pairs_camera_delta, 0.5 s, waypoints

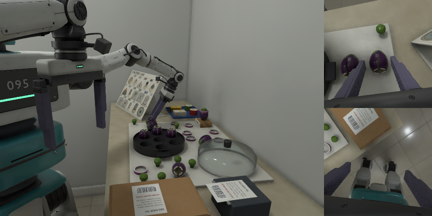R -195 55 502, -2 96 28, -52 23 -82, 128. L -50 44 1225, -51 84 17, -16 -28 95, 60. Base. Camera 455, 2 -96 -28

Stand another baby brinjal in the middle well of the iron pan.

R: position x=+0 y=+0 z=+0 | L: position x=-2 y=+26 z=+8 rotation rx=+0.3 ry=+0.0 rz=-0.2 grip=-6 | base forward=+0 left=+0 turn_left=+0.0
